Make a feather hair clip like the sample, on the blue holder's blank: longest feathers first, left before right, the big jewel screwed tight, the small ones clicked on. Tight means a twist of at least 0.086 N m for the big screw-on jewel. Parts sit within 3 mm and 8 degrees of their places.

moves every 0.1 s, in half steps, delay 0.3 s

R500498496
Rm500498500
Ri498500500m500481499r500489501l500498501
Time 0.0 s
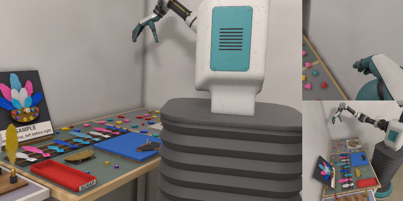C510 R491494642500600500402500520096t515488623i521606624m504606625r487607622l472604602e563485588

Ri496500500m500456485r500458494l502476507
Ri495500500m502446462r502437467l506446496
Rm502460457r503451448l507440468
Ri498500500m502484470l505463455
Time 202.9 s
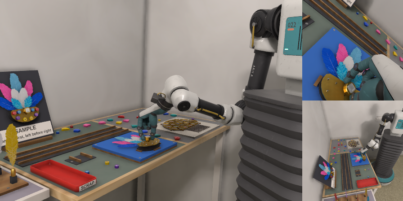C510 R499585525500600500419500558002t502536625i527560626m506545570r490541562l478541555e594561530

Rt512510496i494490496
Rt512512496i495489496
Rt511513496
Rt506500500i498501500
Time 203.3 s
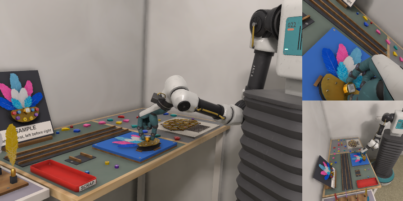C510 R499585525500600500419500558007t507532624i521563626m506545570r490541562l478541555e594561530

Rt504498500i499503500
Rt503496500i499505500
Rt499497500i501503500
Rt492499500i507501500
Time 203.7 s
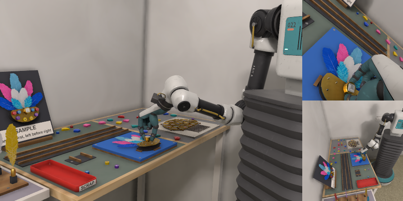C510 R499585525500600500419500558011t513529624i515566626m506545570r490541562l478541555e594561530

Rt486504500i513496500
Rt485507500i514493500
Rt491508500i508492500
Rt501510499i500491499
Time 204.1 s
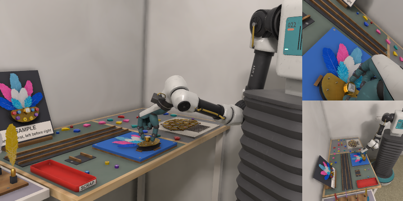C510 R499585525500600500419500558015t510526625i520569626m506545570r490541562l478541555e594561530

Rt509512498i495488497
Rt511512498i494488496
Rt511507499i495491497
Ri494492497
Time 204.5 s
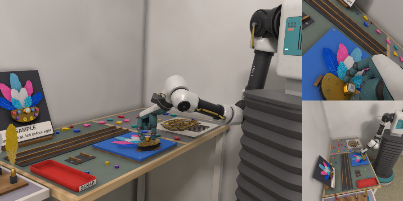C510 R499585525500600500419500558000t500536624i529559625m506545570r490541562l478541555e594561530

Rt511507499i494492497
Rt512507498i494492496
Rt514508497i494491496
Rt514509497i494491496
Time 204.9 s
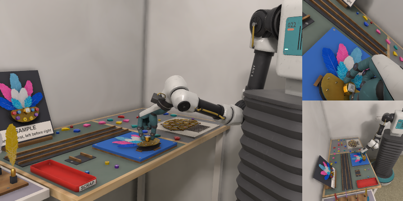C510 R499585525500600500419500558001t502536624i527560626m506545570r490541562l478541555e594561530

Rt514510497i494490497
hold
Rt512513496
Rt507510497i499491497
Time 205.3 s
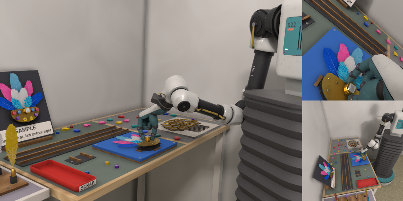C510 R499585525500600500419500558007t506532624i520563625m506545570r490541562l478541555e594561530

Rt507502499i499499499
Rt507495500i498505499
Rt506496500i498505500
hold
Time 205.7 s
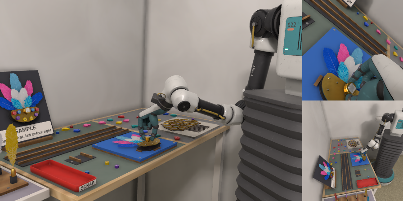C510 R499585525500600500419500558009t509530624i516564626m506545570r490541562l478541555e594561530

Rt499499500i500501500
hold
Rt501500500
Rt500499500m500500502r500500501
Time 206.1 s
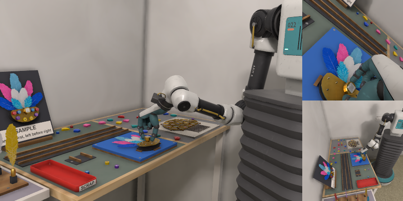C510 R499585525500600500419500558016t515526624i515569625m506545570r490541562l478541555e594561530

Rr500498503l501498503
Rm500500502r500498504
R501494498t500495500i500504500m500500502r500499503
R501486498l500500502
R501474498m500500502
R501466498
R499468497m500499501
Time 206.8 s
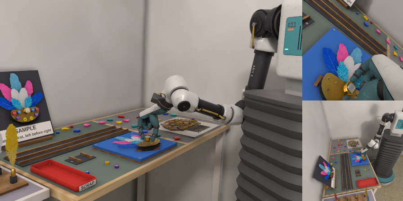C510 R499584525500600500419500558020t515523624i515571625m507544572r490540566l479539559e593561530

hold
R501492498
hold
hold
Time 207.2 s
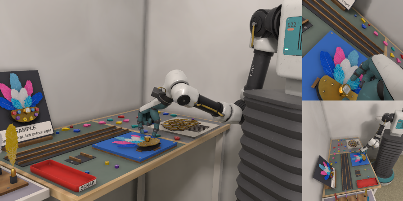C510 R499579525500600500419500558023t515521624i515573625m507544574r490540566l479539560e591560530

hold
Rt500497501i500503501
Rt500489502i500513502
Rt500478501i500524500
Rt500473499i500526498
Rt500479497i500518496
Ri500509498
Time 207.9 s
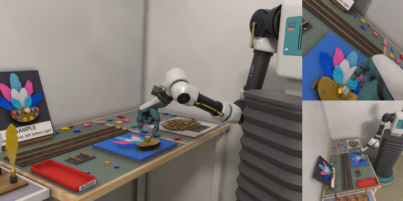C510 R499579525500600500419500558035t515513625i515583627m507543574r490540566l479539560e591560530

Rt500496499
hold
hold
hold
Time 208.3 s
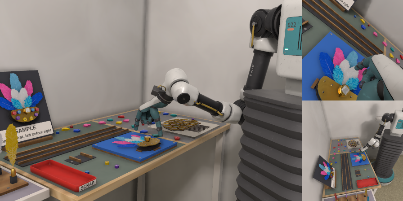C510 R499579525500600500419500558071t515489623i515606623m507543574r490540566l479539560e591560530

hold
B505497502
B514492506
B525487511
B534482516
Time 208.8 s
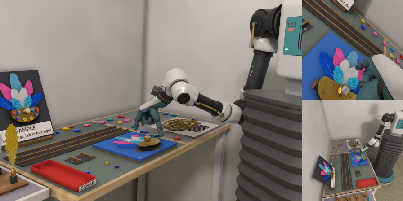C510 R499579525500600500419500558072t515488623i515606624m507543574r490540566l479539560e590560530

B541478519
B545475520
B545475520
B540478518
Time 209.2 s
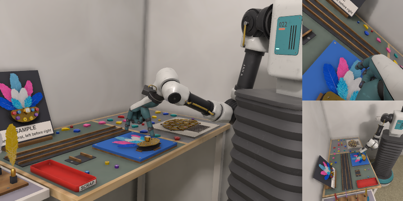C510 R485579521500600500417500555072t515488623i515606624m507543574r490540566l479539560e572560530

B533482515
B524487512
B513493507
hold
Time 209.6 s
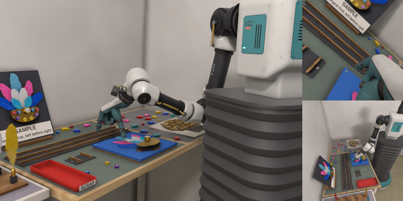C510 R460579516501600500414500550072t515488623i515606624m507543574r490540566l479539560e550560529

hold
hold
hold
hold
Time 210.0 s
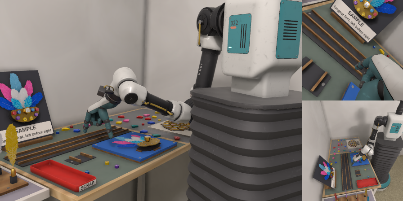C510 R455579514500600500413500549072t515488623i515606624m507543574r490540566l479539560e547561529

hold
hold
hold
hold
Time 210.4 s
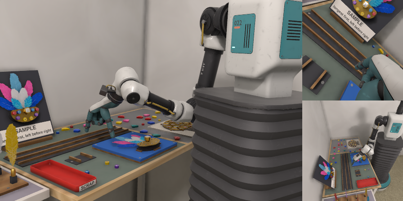C510 R455579514500600500413500549072t515488623i515606624m507543574r490540566l479539560e546560529

R486498525t500511501i500484501
R470502554i500483500
R457504579t500513500i500486495
R450504591t500510496i501487483
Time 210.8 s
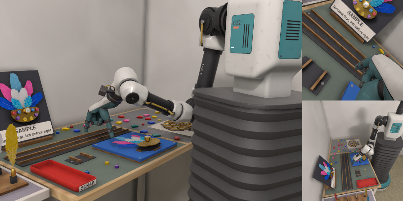C510 R455579514500600500413500549071t515488623i515605624m507543574r490540566l479539560e545560532

R448502595500502500500t500512489i501489485
R448502595t501512484i502490490
R448502595t501510486i501490497
R447502596t501512492i501489499
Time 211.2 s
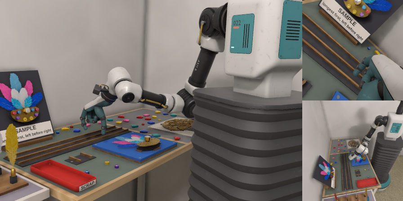C510 R446580531500600500413500549041t515506622i515580613m507543574r490540566l479539560e536550558

R448502595t501510498i501495500
R448502595t501511499i501495500
R448502595501502503500t499498500i500499500l500500499
R447504596t500498500i500497500l500501500
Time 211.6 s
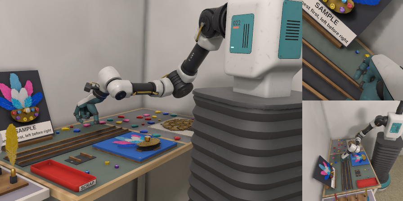C510 R434582551501600500413501550020t517521606i517568608m507543574r490540566l479539560e528533576

R448504595t501500500
R448502595t501503500i500499500
R451504594t500505500
R451508589502502501500t499501500i500499500l500499500
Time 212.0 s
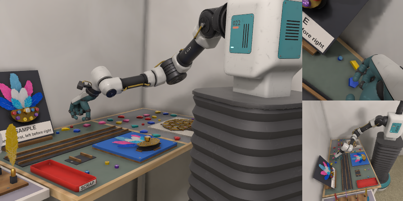C510 R423583571500600500414500550016t517523607i518565608m507543574r490540566l478539559e522525580

R461524570t500503499i501496499m500500499r500501499l501500499
R476542544t500500499i500499499m499500500r500501500l501500500
R490548518t500503499i500498499m500500499r500500499l500500499
R500542500t500501501i499502501m500500501r500500501l500500501
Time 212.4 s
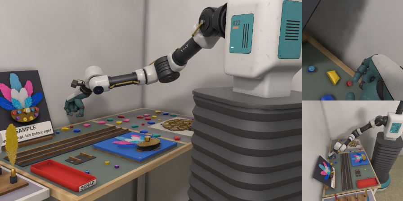C510 R412585591500600500414500551011t517528607i518564608m507543574r490540566l478539560e514526574

R504524493
hold
Ri500501500
hold
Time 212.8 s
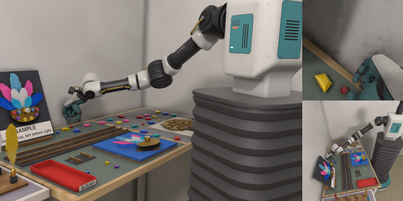C510 R410594595500600500414500551008t517530606i518563608m506543574r490540566l479539560e510530566

hold
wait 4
R503506499
R502518501
R501522498
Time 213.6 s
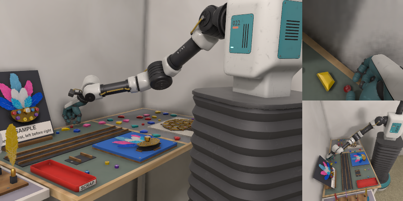C510 R410595595500600500414500551009t517530607i518564608m506543574r490540566l479539560e510530566

R502516496
R504506497500500500500
hold
hold
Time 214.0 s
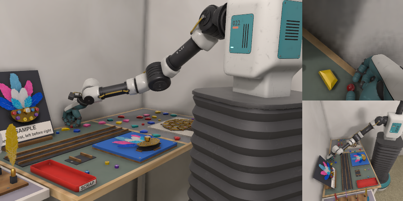C510 R410599595500600500414500551009t517530607i518564608m506543574r490540566l479539560e508531562

Rt500505499i500495500
hold
Ri500495500
Rt500502500i500495500
Rt500498500i500499499l500500499
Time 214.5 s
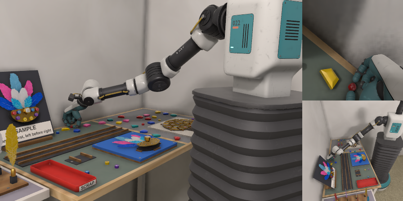C510 R410600595500600500414500551006t517532606i518562608m506543574r490540566l479539560e508531562

Rt501501499i501497498m500500497r500500497l500500497
Rt501502498
Rt501504498i501497499m500500497r500500497l501500497
Ri500496499m500500497r500500497l501501498
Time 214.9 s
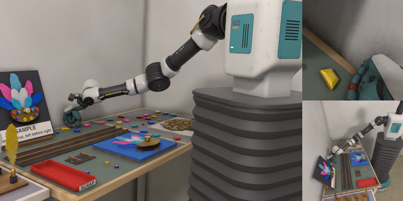C510 R410599595500600500414500551004t517532607i518559608m506543574r490540566l479539560e508531562

Rt500503499m500500497r500500497l501500498
Rm500500497r500500497l500500498
Rm500500497r500500497l500500498
R503486499m500500497l500501498
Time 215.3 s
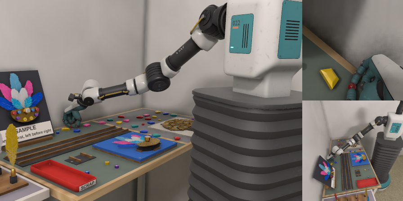C510 R410600595500600500414500551002t518534606i518558608m506543570r490540562l479540556e508531562

R503468499t500502499m500501498r499501499
R503444499i501497498
R504420497i501497499r500501500
R511424472500496500500m500500501l500500501
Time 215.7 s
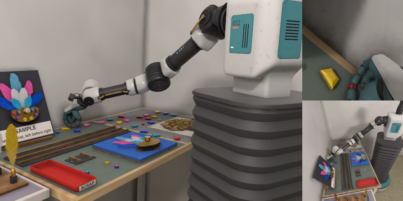C510 R410598595500600500414500551002t518534606i518558608m506544566r490540559l479541553e509531564

R522446435500488500500r500501501
R536474406500480500500m500500502
R544488394498478499500t500501499
R550496393499480497500
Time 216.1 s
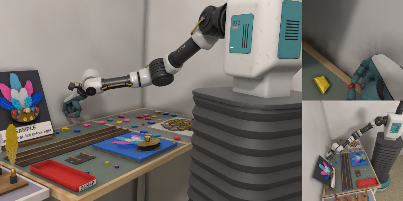C510 R411585592500600500413499549003t518534606i519558608m506544566r490541559l478541554e515526575

R556498398498482499500
R563498402498482499500t500501500
R569498408500482500500
R576498412500484500500
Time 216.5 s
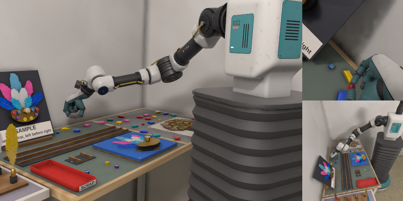C510 R420583571500600501407500536003t518534606i519558608m506544568r490542560l478541554e523524581

R580498416498486499500
R584498423498488499500
R590498428498490499500
R596498434500492500500
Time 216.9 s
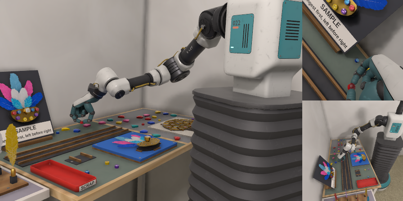C510 R435583552499600501403499525003t518533607i519558608m506544568r490542560l478541554e531524585

R599498440501492498500
R601500449
R606500453
R607500463498502499500
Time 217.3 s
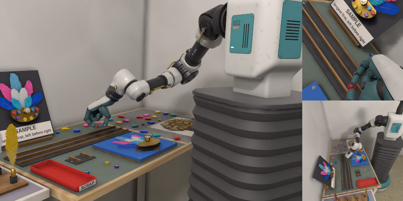C510 R454583538499600500402499519003t518533607i519558608m506544568r490542560l478541554e543529584

R609500471498506499500
R601498483500508500500
R588498489501508498500
R558498493501506498500
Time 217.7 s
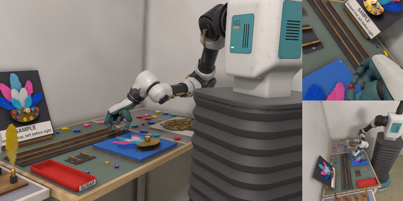C510 R476583530500600500402500518003t518533607i519558608m506544568r490542560l478541554e566539575

R525500496
hold
hold
hold
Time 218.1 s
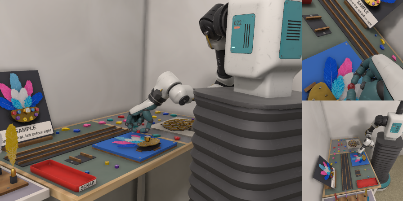C510 R492583528500600500403500524003t518533607i519558608m506544568r490542560l478541554e584542565

R500498496
R499500493
hold
hold
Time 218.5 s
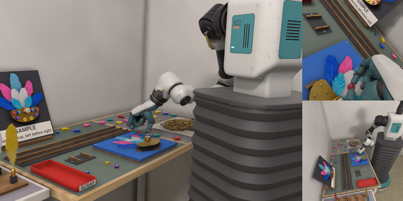C510 R492583529500600500403500523003t518533607i519558608m506544568r490542560l478541554e584542565

hold
hold
R499498497 B505506493
B515517479
